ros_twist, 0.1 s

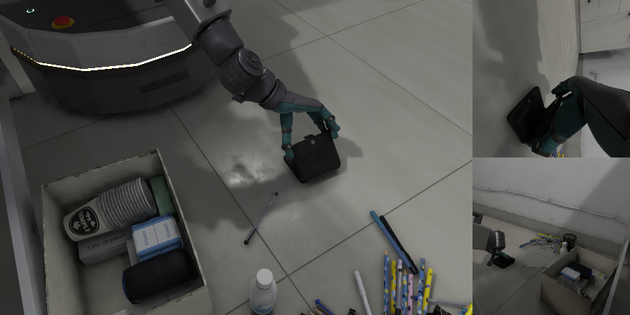R 631 202 60, 63 1 -78, -3 100 -1, 93, tips 13 -10 121, 21 100 120, 5 102 123, -12 97 119, -28 95 102. Camera 992 -187 622, -56 31 -77, 51 86 -2

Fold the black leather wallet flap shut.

twist: {linear: {x: -0.032, y: -0.002, z: -0.089}, angular: {x: -0.01, y: 0.72, z: 0.01}}
gripper: {position: 0.093}
thumb: {thumb_x: 0.000, thumb_y: 0.000, thumb_z: 0.000}
index: {index_x: 0.000, index_y: 0.000, index_z: 0.000}
middle: {middle_x: 0.000, middle_y: 0.000, middle_z: 0.000}
ring: {ring_x: 0.000, ring_y: 0.000, ring_z: 0.000}
little: {little_x: 0.000, little_y: 0.000, little_z: 0.000}
